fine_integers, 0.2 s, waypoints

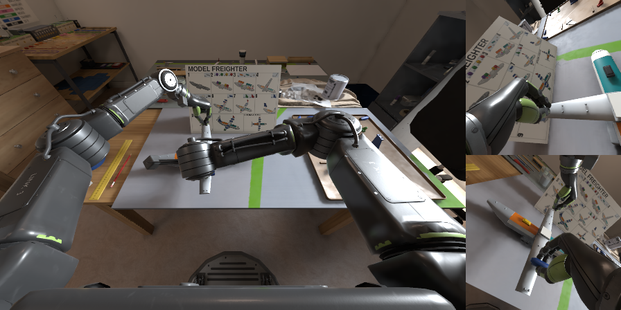R 394 90 107, 1 1 -100, 100 4 1, 12, tips 14 32 124, 23 58 126, 6 60 125, -10 43 56, -22 42 51. L 648 124 115, 1 -1 -100, -52 85 -1, 0, tips 15 -41 124, 24 -50 125, 6 -50 125, -10 -41 60, -22 -40 55. Base. Head 0 49. Camera 101 1 535, 65 0 -76, 0 -100 0
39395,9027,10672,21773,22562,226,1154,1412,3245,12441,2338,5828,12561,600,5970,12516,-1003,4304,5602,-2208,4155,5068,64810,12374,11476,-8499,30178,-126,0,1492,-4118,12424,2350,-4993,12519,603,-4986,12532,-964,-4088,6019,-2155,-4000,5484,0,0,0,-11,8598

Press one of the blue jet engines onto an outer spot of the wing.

39382,9078,10637,21748,22632,176,0,1610,4484,12052,2240,5125,12331,604,5478,12302,-1025,4246,5581,-2177,4154,5060,64759,12321,11310,-8499,30178,-126,0,1523,-4529,12307,2286,-4770,12433,616,-4788,12426,-973,-4101,6002,-2124,-3998,5502,-5,1,0,-15,8598
